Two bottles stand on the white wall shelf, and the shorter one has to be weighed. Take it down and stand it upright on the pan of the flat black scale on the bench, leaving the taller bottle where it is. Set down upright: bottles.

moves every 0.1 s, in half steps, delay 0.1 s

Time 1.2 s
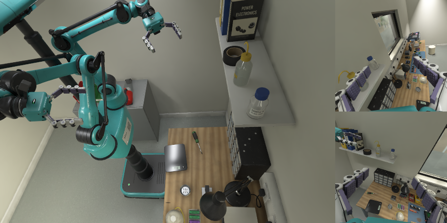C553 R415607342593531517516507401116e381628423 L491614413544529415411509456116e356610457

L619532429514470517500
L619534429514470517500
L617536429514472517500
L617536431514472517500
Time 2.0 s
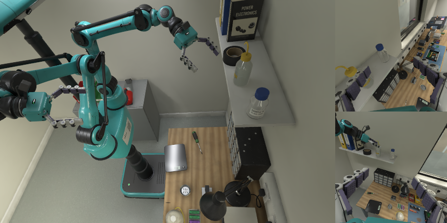C553 R415607342593531517515507401116e381628423 L530627391559551437427501432116e387610455

L615544429514472517500
L613548432514472517500
L608552435512472516500
L599552441512474516500
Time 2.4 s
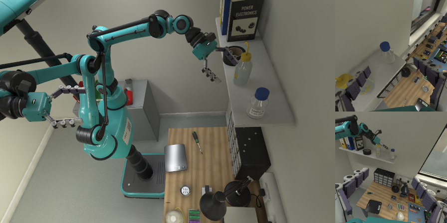C553 R415607342593531517515507401116e381628423 L546634381561560449436500423116e407617447

L581550450511478512500
L561542463509482510500
L538530477505488505500
L518516490
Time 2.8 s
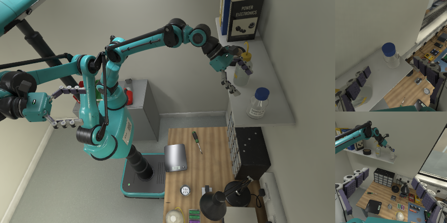C553 R415607341593531517515507401116e381628423 L558642374562567459445500417116e423628438

hold
L499498502500498500500
hold
hold
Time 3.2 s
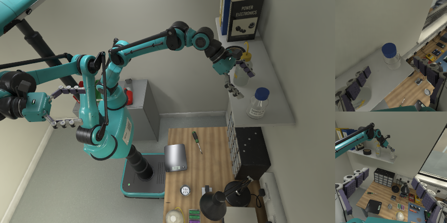C553 R415607342593531517516507401116e381628423 L558642373563567460446500416116e424629437

L500500500
L505510495
L514526489
L524546482
